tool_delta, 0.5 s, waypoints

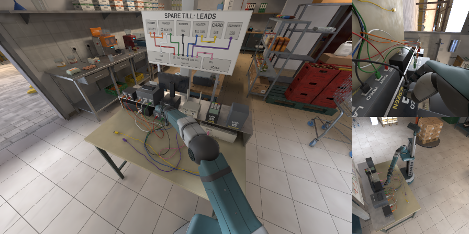R -94 573 718, 26 64 72, -91 -10 41, 2, tips 15 33 124, 17 63 126, 6 38 70. Base. Head 32 42. Camera 766, 0 67 74, 100 0 0

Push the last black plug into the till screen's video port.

R486500520502501502498t503524491i502478492m500500500 B500500500
